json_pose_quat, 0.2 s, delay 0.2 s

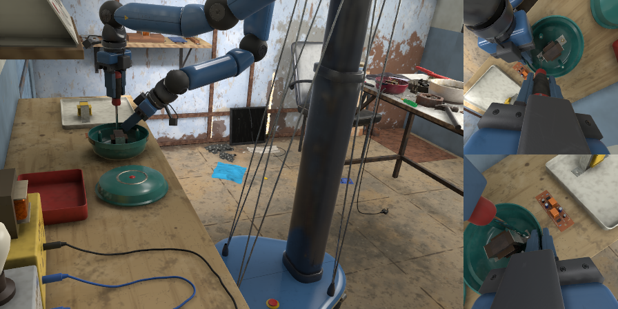R 531 -178 856, 65 -28 -71, -42 -91 -2, 11. L 566 -147 979, 0 0 -100, 77 64 0, 30. Base. Camera 710 1100 1350, -36 -84 -41, -93 36 8
{"right": {"position": [0.531, -0.178, 0.856], "rotation": [0.074, 0.901, -0.200, 0.377], "gripper": 0.011}, "left": {"position": [0.566, -0.147, 0.979], "rotation": [0.001, 0.422, 0.907, -0.002], "gripper": 0.030}, "base": [0.000, 0.000, 0.000]}

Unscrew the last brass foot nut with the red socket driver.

{"right": {"rotation": [0.081, 0.903, -0.198, 0.373], "gripper": 0.000}, "left": {"position": [0.566, -0.146, 0.978], "rotation": [-0.001, 0.421, 0.907, -0.001], "gripper": 0.040}}
